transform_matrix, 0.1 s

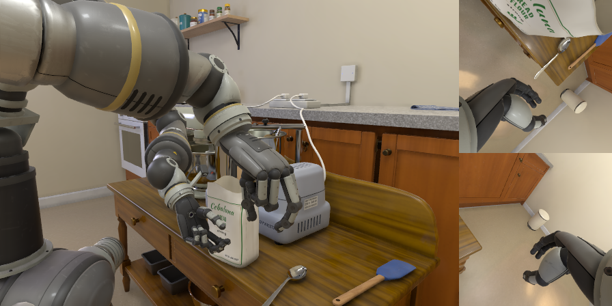R 661 -239 252, 0 0 -100, 87 -50 0, 32, tips 12 17 104, 20 62 105, 5 62 105, -8 34 55, -18 33 50. L 577 -76 146, 74 -68 3, -10 -6 99, 22, tips 13 -22 104, 20 -57 105, 5 -57 106, -8 -33 56, -18 -33 50. Camera 661 -622 408, -12 98 -18, 99 12 -1
right matrix: 0.500 0.866 -0.004 0.661 0.866 -0.500 -0.003 -0.239 -0.005 -0.002 -1.000 0.252; gripper: 0.032; thumb: 0.012 0.017 0.104; index: 0.020 0.062 0.105; middle: 0.005 0.062 0.105; ring: -0.008 0.034 0.055; little: -0.018 0.033 0.050
left matrix: 0.669 -0.097 0.737 0.577 0.734 -0.065 -0.676 -0.076 0.114 0.993 0.028 0.146; gripper: 0.022; thumb: 0.013 -0.022 0.104; index: 0.020 -0.057 0.105; middle: 0.005 -0.057 0.106; ring: -0.008 -0.033 0.056; little: -0.018 -0.033 0.050

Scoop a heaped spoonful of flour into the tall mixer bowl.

right matrix: 0.500 0.866 -0.004 0.661 0.866 -0.500 -0.003 -0.239 -0.005 -0.002 -1.000 0.251; thumb: 0.013 0.018 0.104
left matrix: 0.575 -0.087 0.814 0.575 0.810 -0.085 -0.581 -0.080 0.120 0.993 0.022 0.101; gripper: 0.023; middle: 0.005 -0.056 0.105; ring: -0.008 -0.033 0.055; little: -0.017 -0.033 0.050
